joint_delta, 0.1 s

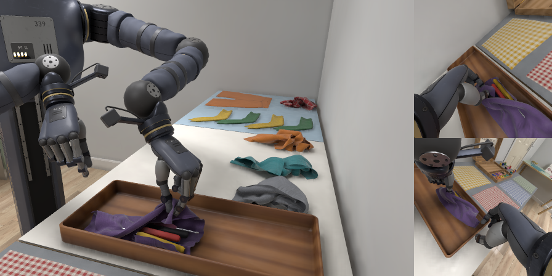R joints 51 19 -72 121 15 -112 110, 461 -14 118, 15 23 -96, 86 -50 1, 17, tips 15 24 124, 15 69 125, 6 43 74, -10 41 66, -22 39 60. L joints 77 24 -94 84 41 -69 93, 645 78 72, 4 -13 -99, -95 -31 0, 0, tips 16 -40 123, 17 -55 124, 7 -45 63, -10 -43 56, -22 -42 51. Torso joints 658. Base. Camera 1056 -220 401, -69 64 -34, 67 74 4

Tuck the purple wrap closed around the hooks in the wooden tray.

R500500500500500500500499t500500500i500501500m500500500r500500500l500499499 L497513498510499521479500t500490497i502510496m500500500r500500500l501501500 B500500500
